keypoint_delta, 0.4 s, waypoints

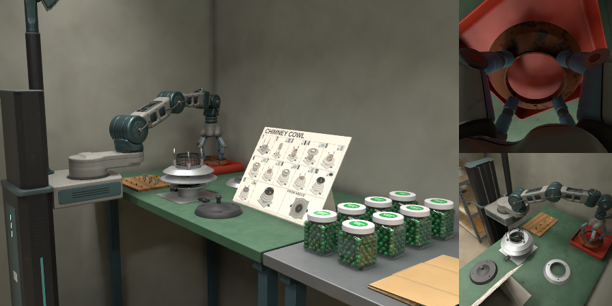R -90 359 2287, 0 100 0, 78 0 -62, 92, tips 0 -56 157, 55 0 157, 0 56 157, -56 0 157. Base. Camera 437, 0 15 99, 100 1 0

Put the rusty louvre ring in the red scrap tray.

R499534501512499491488499510t500508499i487502498m499486498r514502498 B500500500
